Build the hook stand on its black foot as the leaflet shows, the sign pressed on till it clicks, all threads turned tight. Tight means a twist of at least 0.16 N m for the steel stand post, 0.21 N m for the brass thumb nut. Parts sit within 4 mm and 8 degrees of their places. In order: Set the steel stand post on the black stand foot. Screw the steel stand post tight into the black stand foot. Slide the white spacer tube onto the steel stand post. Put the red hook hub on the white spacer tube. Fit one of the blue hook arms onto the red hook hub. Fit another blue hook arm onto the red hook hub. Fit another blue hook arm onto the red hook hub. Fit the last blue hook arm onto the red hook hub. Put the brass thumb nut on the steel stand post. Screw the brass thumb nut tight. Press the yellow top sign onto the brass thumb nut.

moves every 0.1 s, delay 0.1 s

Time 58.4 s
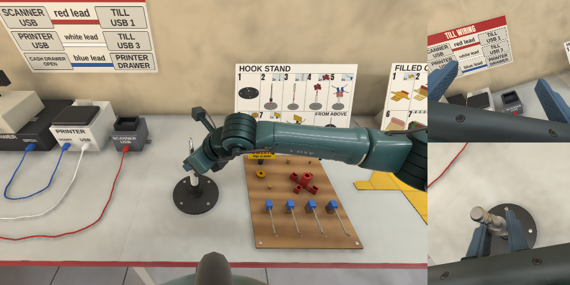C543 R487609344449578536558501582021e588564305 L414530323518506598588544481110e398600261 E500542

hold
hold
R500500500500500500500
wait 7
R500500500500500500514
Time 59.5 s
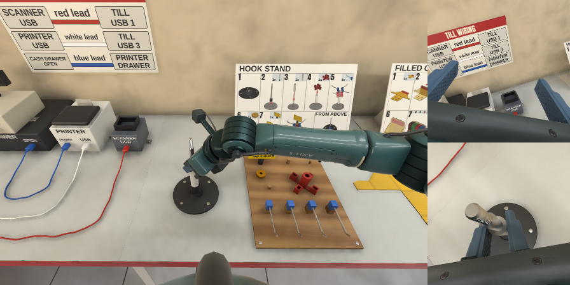C543 R487610345449578536558501582021e588564305 L414530323518506598588543481110e398600261 E500542

hold
hold
hold
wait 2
R507498494500500500521
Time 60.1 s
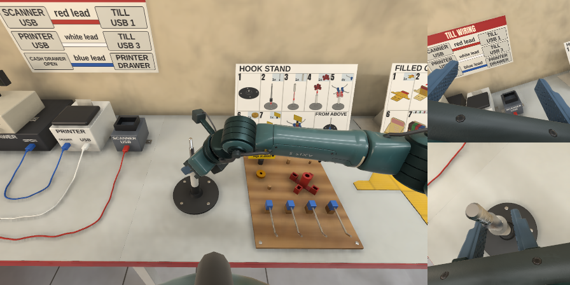C543 R487610344449578536558501582035e588564305 L414530323518506598588544481110e398600261 E500542

R516497488
R529496486500502500500
R539497487500505500500
R547501494499510500500
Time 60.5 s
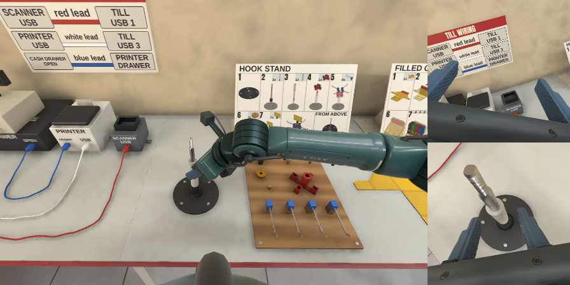C543 R496608340449578537560501580056e599564300 L414530323518506598588543481110e398600261 E500542

R552505504499514499500e535497477
R554507509499515499500e532495476
R553508510499516499500e529495476
R553508510498516499500
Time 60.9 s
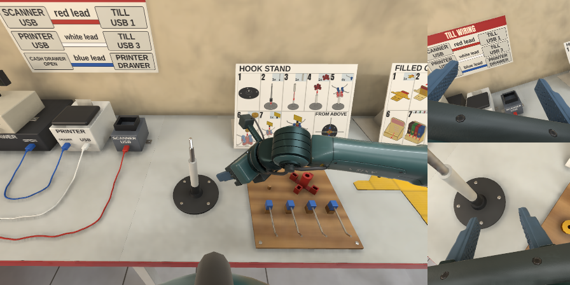C543 R519610341458579545574501567056e614562289 L414530323518506598588543481110e398600261 E500542

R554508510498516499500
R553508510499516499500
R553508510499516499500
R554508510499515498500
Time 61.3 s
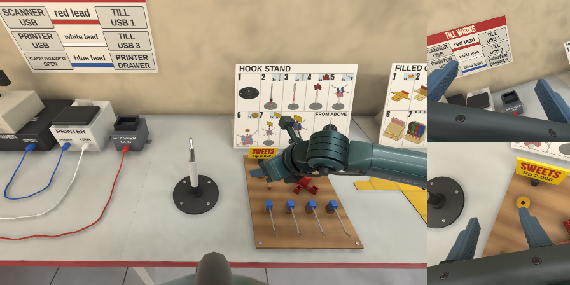C543 R539613345469580551587502550056e622561280 L414530323518506598588543481110e398600261 E500542

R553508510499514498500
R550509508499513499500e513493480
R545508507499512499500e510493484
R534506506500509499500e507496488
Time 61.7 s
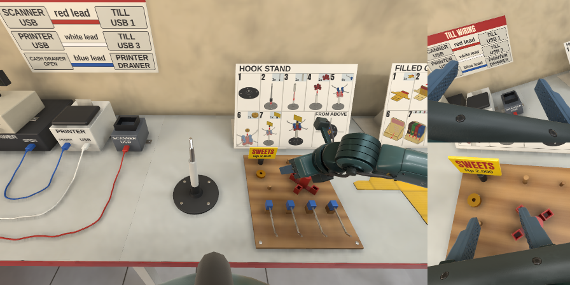C543 R562617349482581555595501530056e628559270 L414530323518506598588544481110e398600261 E500542

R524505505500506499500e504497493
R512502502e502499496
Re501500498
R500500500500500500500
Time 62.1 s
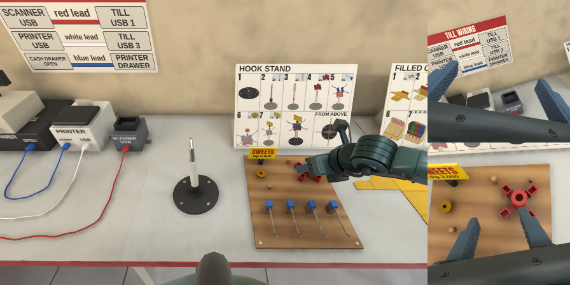C543 R573619351488582556598500521056e631558267 L414530323518506598588544481110e398600261 E500542

hold
R501501501
R504501505
R507501512500501500500
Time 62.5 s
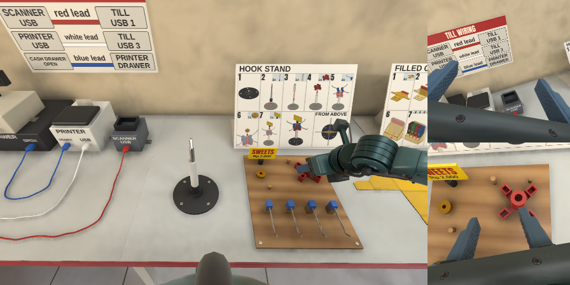C543 R574619351488582556598500521056e630558267 L414530323518506598588544481110e398600261 E500542

R511500519500502501500
R513501521500503501500
R512501518
R509500513500501500500
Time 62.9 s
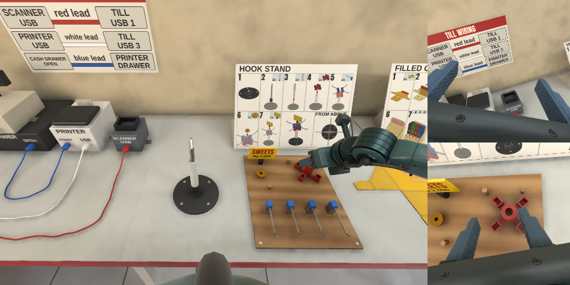C543 R578620359489582557598501517056e629559270 L414530323518506598588543481110e398600261 E500542

R505499508
R502500503501501500500
R500500500
hold
